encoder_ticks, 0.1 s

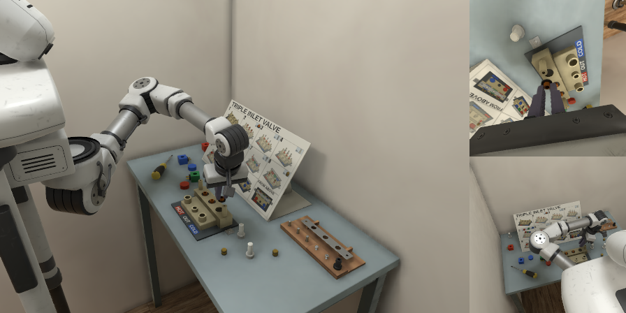R joints -48 109 82 129 78 105 22, 597 -40 94, 7 37 -93, -98 21 1, 12. Torso joints 545. Base. Camera 208 -750 646, 46 75 -47, 86 -51 1
1503,3289,2982,3512,2934,3239,2295,12,545,0,0,2048

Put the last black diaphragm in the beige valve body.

1497,3275,3013,3532,2955,3222,2264,8,545,0,0,2048
